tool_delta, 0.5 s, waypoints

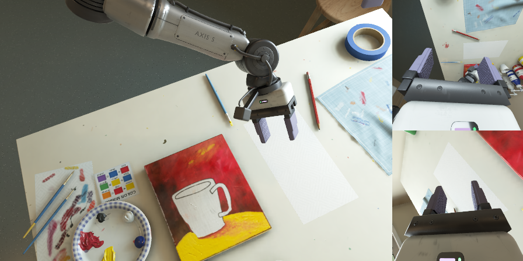R 127 726 383, 28 73 -62, -87 47 16, 53. L 292 541 615, -4 100 -5, 19 -5 -98, 94. Camera 831, -6 88 48, 100 7 0

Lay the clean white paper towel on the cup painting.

R472475555505513422500 L500500500
